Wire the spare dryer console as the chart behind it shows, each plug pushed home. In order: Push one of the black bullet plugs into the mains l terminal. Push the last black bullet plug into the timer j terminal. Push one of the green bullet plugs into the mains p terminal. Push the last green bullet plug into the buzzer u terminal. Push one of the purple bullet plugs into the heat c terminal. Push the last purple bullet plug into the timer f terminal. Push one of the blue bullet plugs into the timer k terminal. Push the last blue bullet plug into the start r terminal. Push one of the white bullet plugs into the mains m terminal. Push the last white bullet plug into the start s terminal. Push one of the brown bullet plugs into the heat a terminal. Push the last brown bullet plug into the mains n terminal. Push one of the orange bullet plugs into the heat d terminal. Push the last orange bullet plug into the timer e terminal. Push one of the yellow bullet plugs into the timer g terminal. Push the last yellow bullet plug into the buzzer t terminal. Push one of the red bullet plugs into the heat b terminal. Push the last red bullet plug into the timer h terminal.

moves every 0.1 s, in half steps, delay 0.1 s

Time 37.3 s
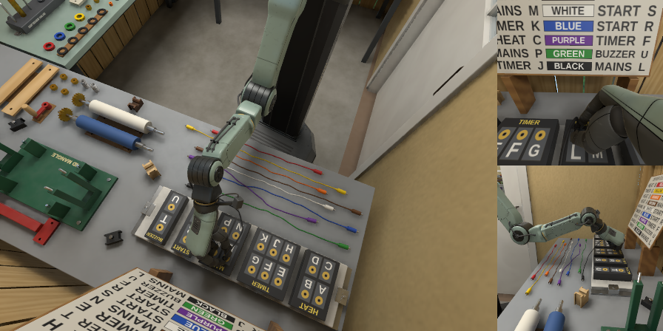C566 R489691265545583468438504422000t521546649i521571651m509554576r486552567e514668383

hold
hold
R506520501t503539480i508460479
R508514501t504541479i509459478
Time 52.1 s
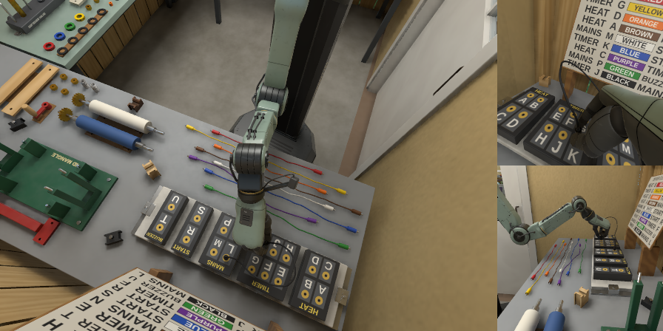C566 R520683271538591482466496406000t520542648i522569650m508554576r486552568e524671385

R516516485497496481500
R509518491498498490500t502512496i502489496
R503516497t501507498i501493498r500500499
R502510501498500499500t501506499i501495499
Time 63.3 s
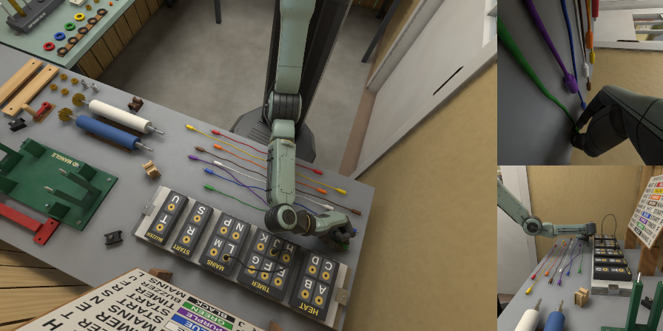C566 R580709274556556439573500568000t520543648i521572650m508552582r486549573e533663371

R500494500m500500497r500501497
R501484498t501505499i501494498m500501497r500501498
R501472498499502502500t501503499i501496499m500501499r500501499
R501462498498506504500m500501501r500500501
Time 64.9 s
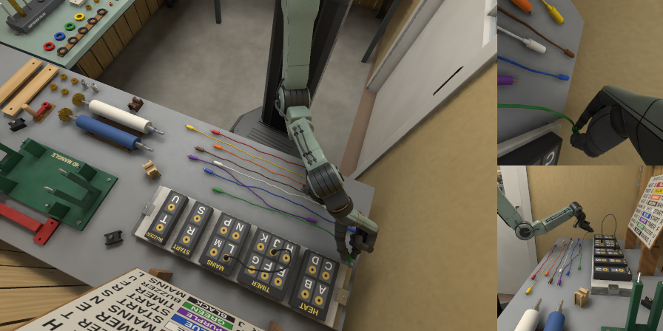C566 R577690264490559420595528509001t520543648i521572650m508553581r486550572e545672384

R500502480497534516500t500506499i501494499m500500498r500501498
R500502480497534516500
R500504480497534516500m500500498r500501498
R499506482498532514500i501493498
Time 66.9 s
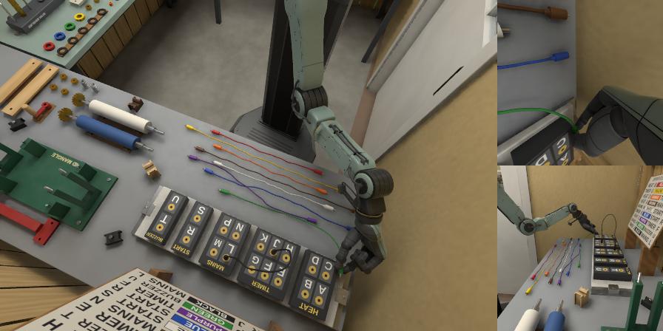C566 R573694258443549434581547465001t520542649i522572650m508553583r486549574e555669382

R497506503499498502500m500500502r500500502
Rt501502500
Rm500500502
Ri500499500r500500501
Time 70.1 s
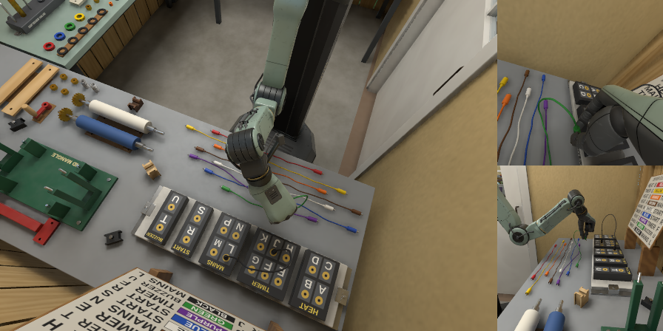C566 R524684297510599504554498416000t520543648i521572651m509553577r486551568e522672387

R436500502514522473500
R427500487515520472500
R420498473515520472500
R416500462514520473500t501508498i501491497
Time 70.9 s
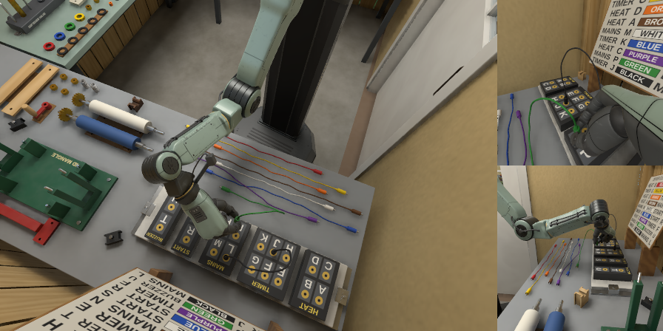C566 R493683286553583516526502404000t520543648i521571650m509554576r486551568e497656375

R453516479506512487500r500501499
R473520486503508493500
R492518494t502515495
R499510497t502514496i502486495
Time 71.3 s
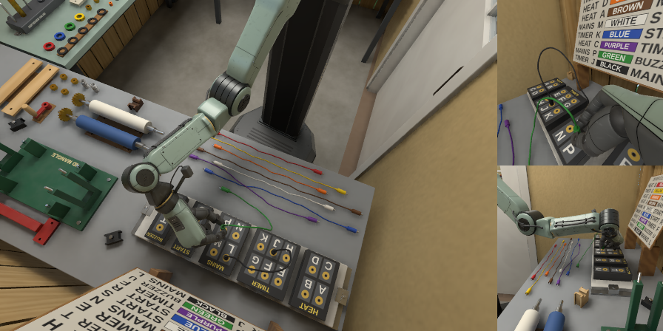C566 R486686283560578515520503402000t520544648i521571651m509554576r486552567e492650372

R500504500t501509498i501491497
Rt501506499i501493498
Rt501507498r500499501
Rm500500501
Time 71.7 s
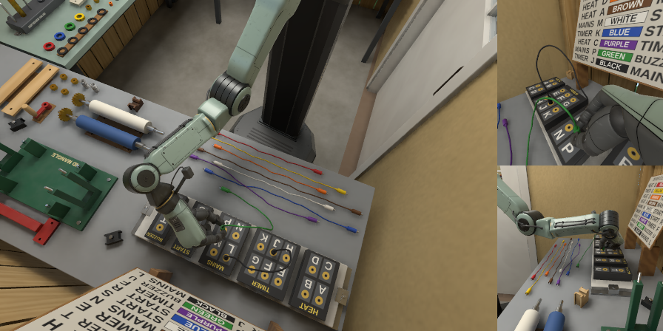C566 R486687283560579515520503402001t520543649i521571651m509554576r486552567e492651372

hold
hold
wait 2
R501506498501500498500
R501512498502500496500
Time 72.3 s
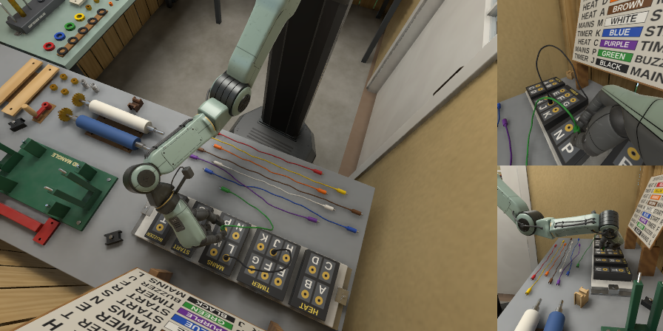C566 R486687283560579515520503402001t520543649i521571651m509554577r486551568e492651372

R501514498
R500514500
R502512501
R501510503
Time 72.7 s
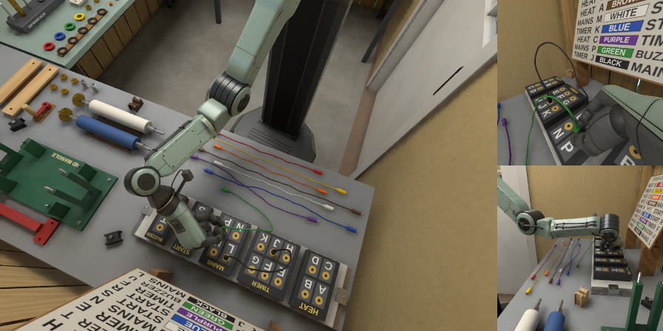C566 R486690283561578515520503402000t520543649i521571651m509554577r486551568e492650372

R499508502t500508498i501491497
Rt501510497i502489496
R500506500t501511496i502488496m500500499
Rt501513496i502487496r500500499
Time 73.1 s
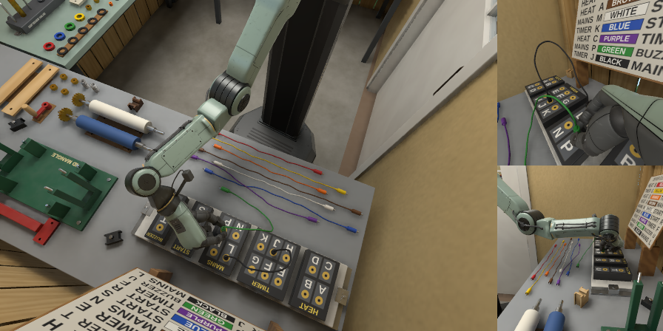C566 R486690283561578515520503402000t521543649i521571650m509554577r486551568e492650372

Rt501518494i503483494
Rt502527489i505473488m500499501r500500501
R502508501t503531487i506469486m500500501r500500501
R501510503
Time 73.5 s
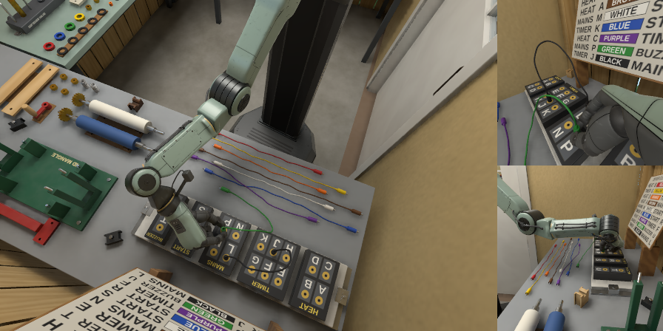C566 R486691283561578515520503402000t521544648i521570650m509554576r486551568e492650372

R501514503i506469486m500500499r500500499
R499518502
R499522502
R501520503
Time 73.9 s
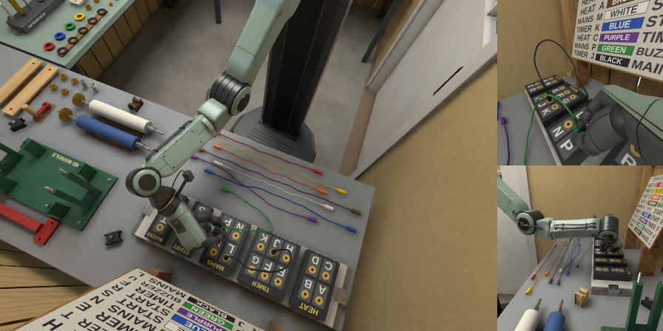C566 R486692283561578515520503402000t522544648i522570650m509554576r486551567e492650372

R501520503
R501520503
R501520503
hold
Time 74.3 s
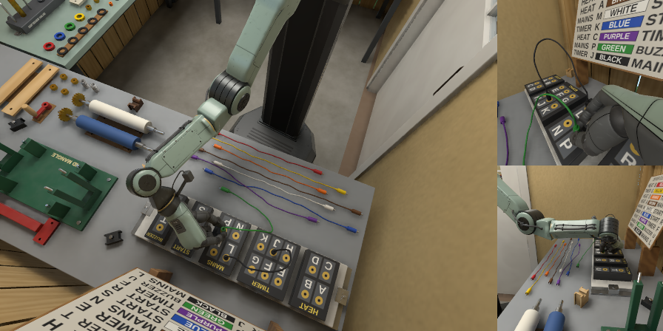C566 R486692283561578515520502402000t522544648i522570650m509554576r486551567e492650372

hold
R501516503t501516494i503483494
R502512501t500499500i500499500
R500506500500500500500i500501500
R500498500
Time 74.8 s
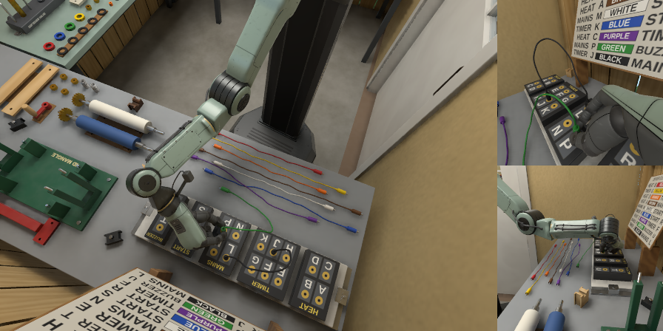C566 R486692283561578515520502402002t522542649i522571650m509554576r486551567e492650372

R494488499t499500500i500501500
R486474496
R476456494499502502500t500496499i499504499m500500501r500500501
R470446493500502504500t499493500i499505500m500500502r500498506
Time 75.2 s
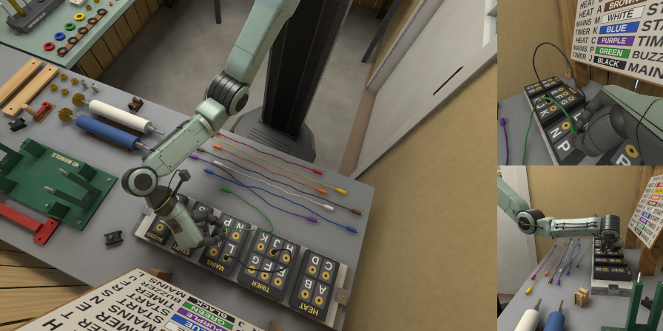C566 R483687282561578514520502402003t522541648i522573650m509554576r486551568e490648371

R474442495501502513500m499499509r500499506
R485444495501504522500t498496500m499499506r500499506
R496450498500506529500m500497506r500499506
R504456500500506533500t499499500m500500506r500499506
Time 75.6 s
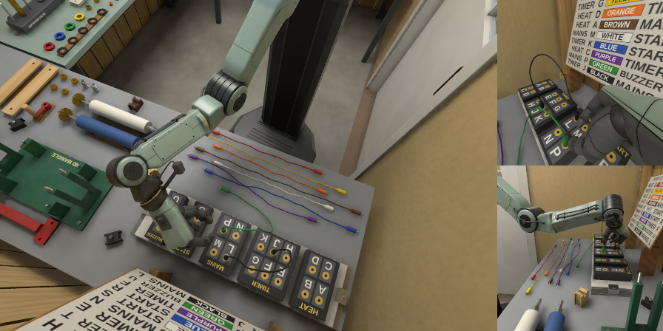C566 R478675281549586512516505401011t520535648i521578650m508552583r486549575e491648370

R507460503501508536500m500500506
R508458506501510536500
R513462515501510536500m500501502
R516470523502510534500
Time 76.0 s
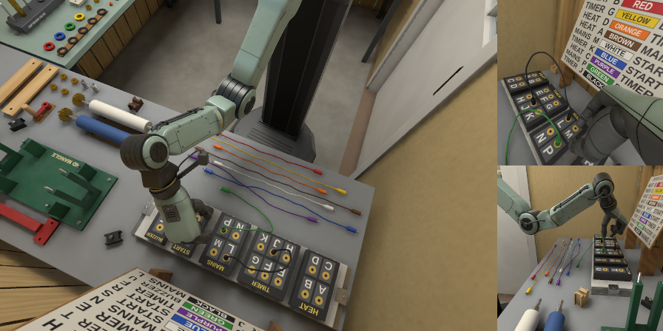C566 R479666283524597510506509401012t520534649i521578650m508552589r486549579e498652370

R521482531502510534500
R523490537504512535500
R523498541504514535500
R525502542504514535500
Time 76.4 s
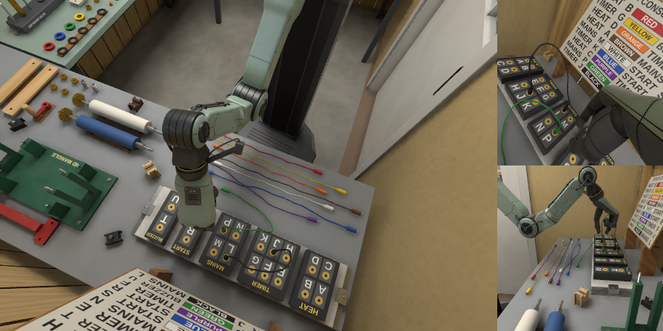C566 R483663291499600510493509401012t520534649i521578650m508553589r486549579e509660374

R525504542507514534500
R523504541507514534500
R522504538509512535500
R524508535509512535500
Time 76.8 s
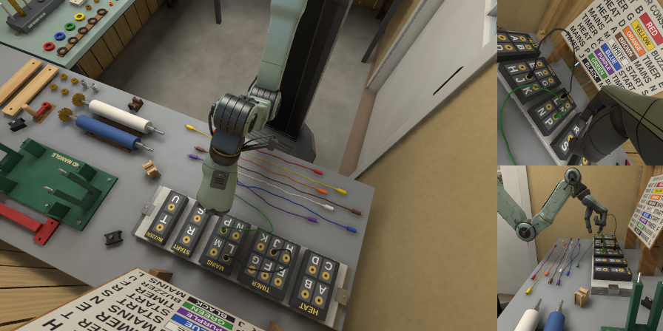C566 R487663300474596514480509402012t520534649i521578650m508553589r486549579e520667378

R521520531509512535500
R520538529510510535500
R519558526510508537500
R517574525510508537500
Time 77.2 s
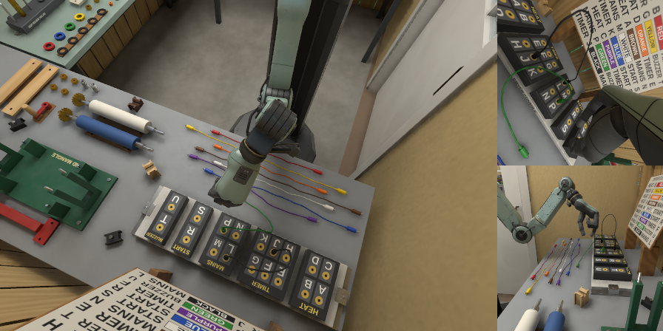C566 R490671307451584523469508405012t520534649i521578650m508553589r486549579e532674388

R515584524508508536500
R516586523508508536500
R514582522508506536500
R512580521509506535500
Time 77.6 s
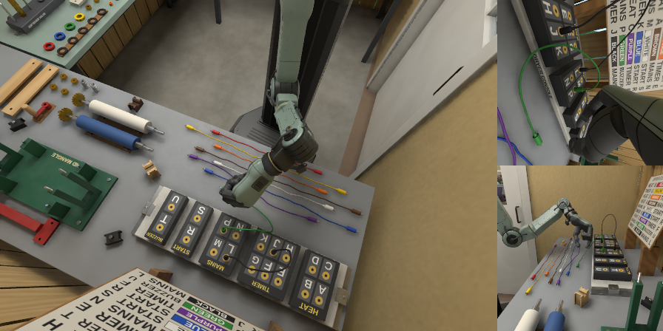C566 R492688313432566531462504408012t520534649i521578650m508553589r486549579e538680403

R507570519508506530500
R499558517506504525500
R494540513502502514500
R493522510501500507500
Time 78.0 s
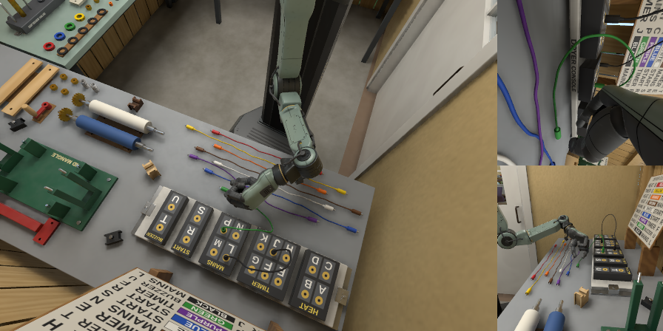C566 R492700317422551536458500409012t520534649i521578650m508553589r486549579e540681409

R496510505
hold
R500500500
hold
R499502502
R495510502500502500500
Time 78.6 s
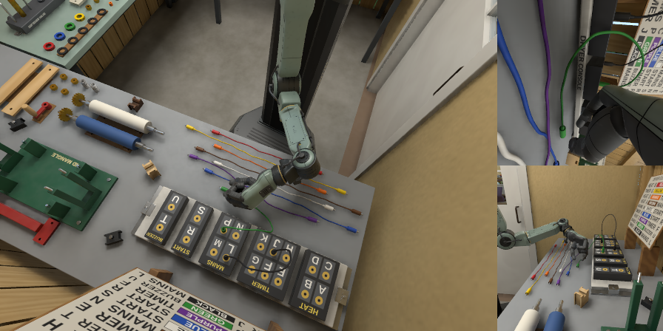C566 R492702317421550536458500409012t520534649i521578650m508553589r486549579e540682410

R489522504
R487530505
R488532508501502498500
R491524505
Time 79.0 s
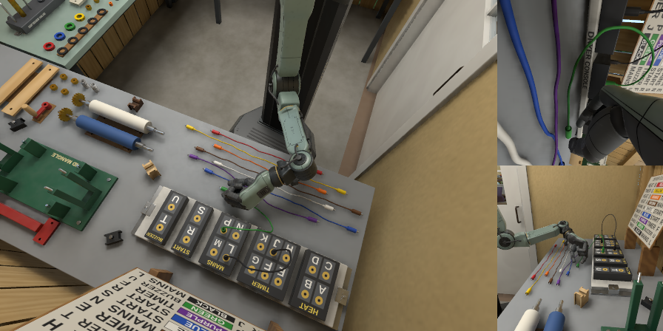C566 R489707318422550537457500410012t520534649i521578650m508553589r486549579e539682411

R497514501
hold
hold
hold
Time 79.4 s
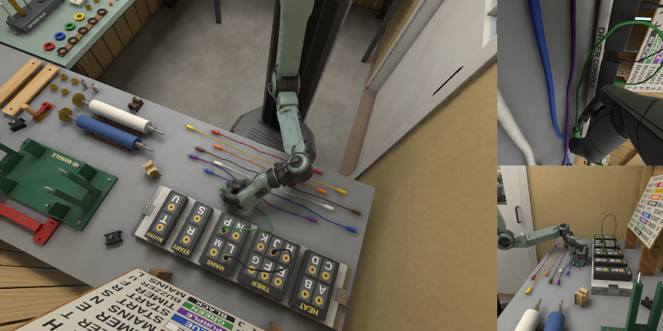C566 R489709319422550538457500410012t520534649i521578650m508553589r486549579e539682411

Rt500503500i501495500
Rt500505500i501494500
Ri501493500
R500502500500500500500t500504500i501492499
Rt500504500i501492499
Ri501492499
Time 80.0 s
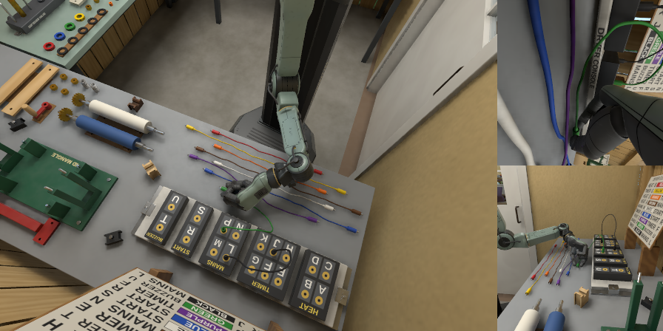C566 R489709318422550537457500410003t520540649i521571651m508553589r486549579e539682411

Rt500499500i501496500
Rt500503499i501494498m500500499r500500499
Rt500506498i501493497m500500496r500500496
hold
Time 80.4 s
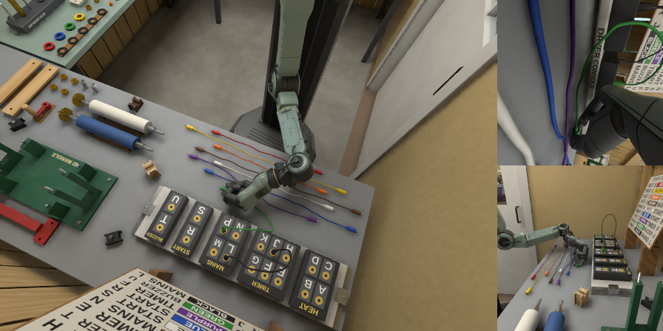C566 R489709318422550537457500410002t520540649i521569651m508553589r486549579e539682411

Rt500508498i501492498m500500496r500500496
Rt501507499m500500496r500500497
Rm500500496r500500497
Rm500500496r500501497
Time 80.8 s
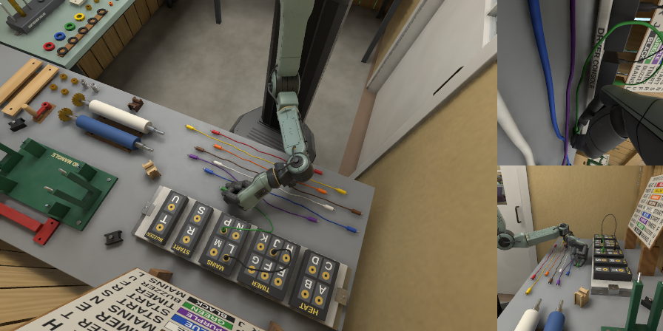C566 R489709318422550537457500410001t519541649i521569651m508553583r486549574e539682411

hold
R499502502m500500497r500501497
R499498502
R499490502
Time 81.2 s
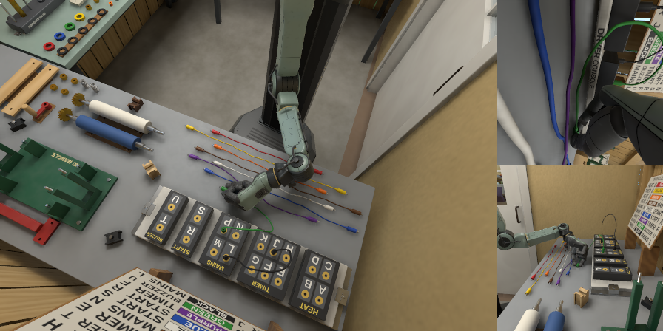C566 R489709319422550537457500410001t519541649i521569651m508553580r486550570e539682411

R497480501t501505498i501493498r500501499
R492470499497500503500t501504499i501495499m500500501r500500501
R479464497491500505500m500500502r500500502
R459464494483498508500r500499503
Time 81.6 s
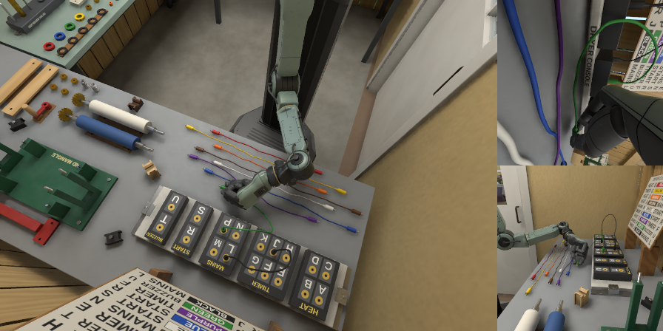C566 R487703318421550536457497410002t520540649i522569651m508553580r486550570e539682411

R438466492475498511500m500500502
R425468490469498515500
R421470491467496516500
R423474490468496516500t501506498i501495498
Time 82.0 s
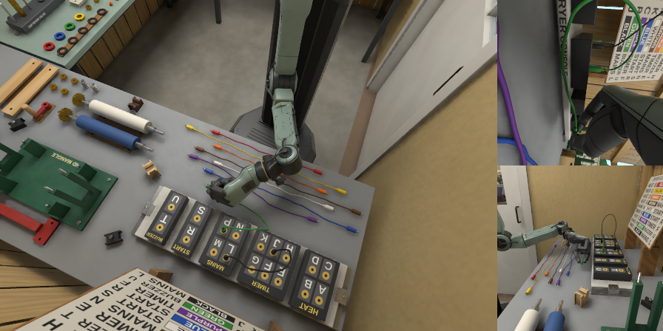C566 R473697316417550526459477412002t520540649i522569651m508553581r486550572e536683416

R426478489471496515500i501494498
R440486488475496513500t501507498m500500499r500500499
R461498489483498508500t501507498i501493497m500500498r500501498
R477504492491500505500m500500497
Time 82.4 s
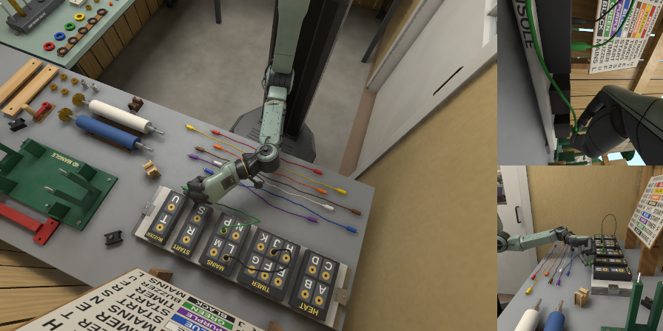C566 R458693313412546514464455418001t520541649i522569651m508553581r486550571e534683416

R490506493t501506498i501494498
R497506497t500504499i500496499m499500500
Rm500500502r500499501
Rr500499502
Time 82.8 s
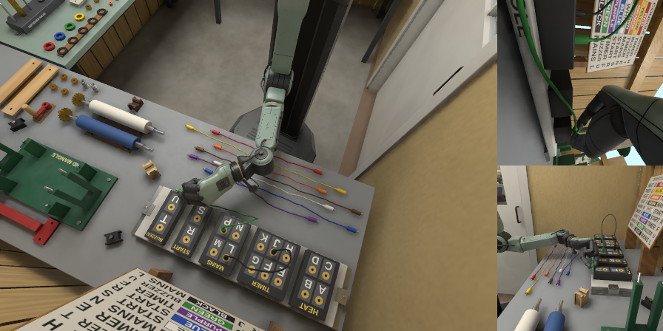C566 R456694312412545513464453419002t520540648i522569650m508553579r486551570e534683416

Rt501505499m500500502
hold
R501500498500498500500
R501502498
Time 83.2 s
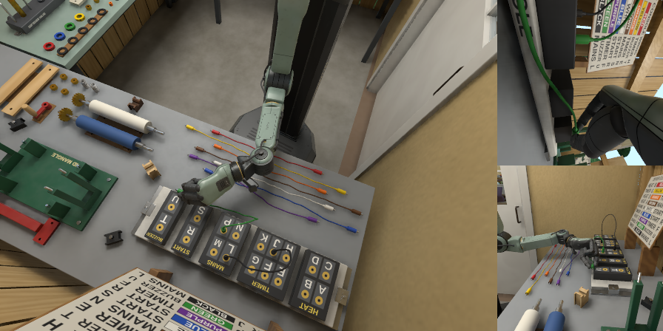C566 R456694312411545513465453419002t520540649i521569650m508553581r486550572e534683416

R498502499498498499500t501504499m500500501r500500501
R499502497497498497500t501503499i501496499m500500502
R499504497r500500502
R497504497499498497500i501497499m500500502r500499502
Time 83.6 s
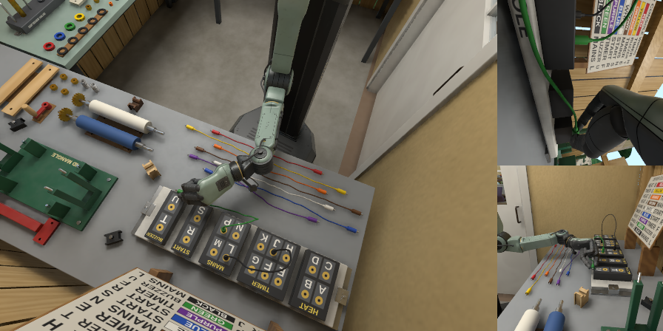C566 R456694312412546511465453419002t520540649i522569651m508553583r486550573e534683416

R498504495499496497500t501503500m500500502r500499502
R498506495499498497500t501503500r500499502
Rm500500502
Ri500497500
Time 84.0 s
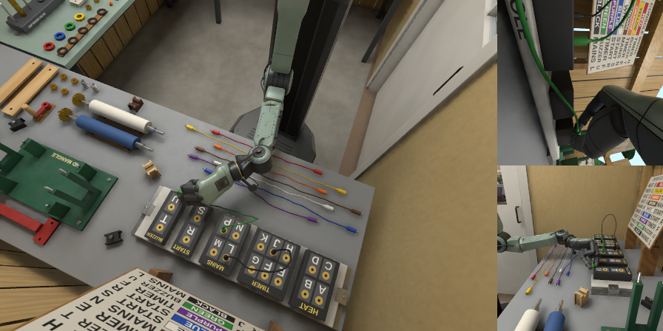C566 R456695311413547510465453419002t519540649i522569650m508553585r486549576e534683416

Rr500500501
Rt501502499
Rm500500501
R500498500t502507498i501495498m500499500
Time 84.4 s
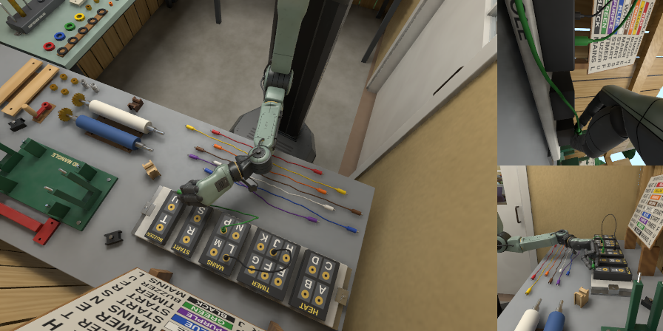C566 R456695311413548510465453419002t519539649i522569651m508553586r486548577e534683416

R499496502t502509498i501493498m500500497r500501497
R502490505501498498500m500500496
R503482508499498497500i501493498m500500496r500500497
R501478507499498493500m500500496r500501497
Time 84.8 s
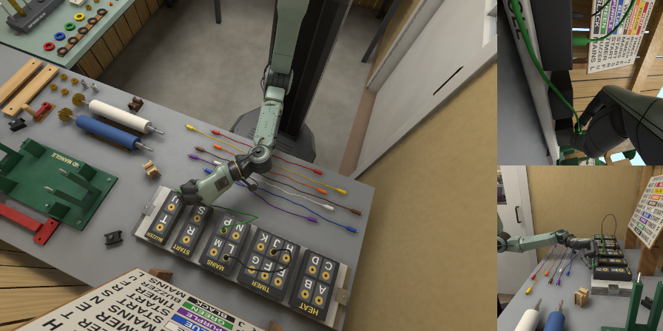C566 R456693311413548509466453419001t520541649i522569651m508553583r486549574e534683417

R499478506500496485500m500500496r500501497
R495480502499492478500
R490484498500490471500t502509497i501492497m500501497r500501497
R489488495500488467500t502510497i501490497m500501497r500501497
